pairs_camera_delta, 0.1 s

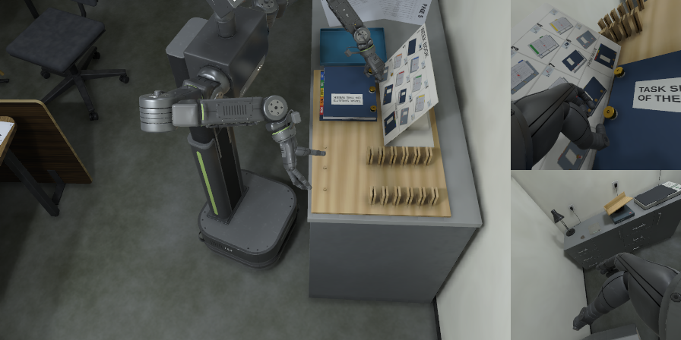R 160 0 1331, 87 41 27, -41 91 -8, 81, tips 13 -10 103, 18 89 104, 3 90 105, -11 90 102, -24 88 86. L 490 -379 2079, 8 57 81, -64 -60 48, 17, tips 14 -18 91, 14 -61 91, 6 -36 62, -9 -34 55, -18 -33 50. Base. Camera 1624, -8 -56 -82

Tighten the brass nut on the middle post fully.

R: position x=+0 y=+0 z=+0 rotation rx=+0.1 ry=+0.0 rz=+0.0 | L: position x=+4 y=+29 z=+10 rotation rx=+0.3 ry=+0.0 rz=-0.6 grip=+1 thumb thumb_x=+0 thumb_y=+0 thumb_z=+0 index index_x=-1 index_y=+0 index_z=+0 middle middle_x=+0 middle_y=+0 middle_z=+0 ring ring_x=+0 ring_y=+0 ring_z=+0 little little_x=+0 little_y=+0 little_z=-1 | base forward=+0 left=+0 turn_left=+0.0
